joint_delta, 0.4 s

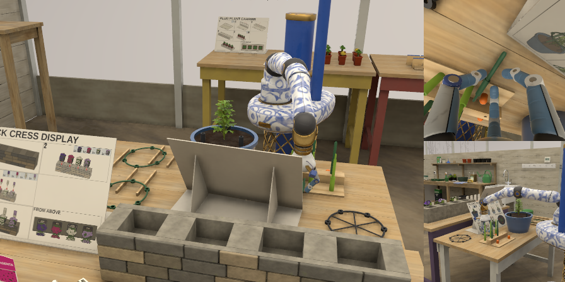R joints -38 75 -11 40 13 72 103, 559 361 45, -11 -3 -99, 29 -96 -1, 33, tips 0 -24 146, 21 12 147, -21 12 147. Torso joints 483. Base. Camera 1803 856 769, -76 -53 -39, -57 82 0

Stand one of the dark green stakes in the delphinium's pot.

R500527500492500476501500t500500500i500500500m500500500
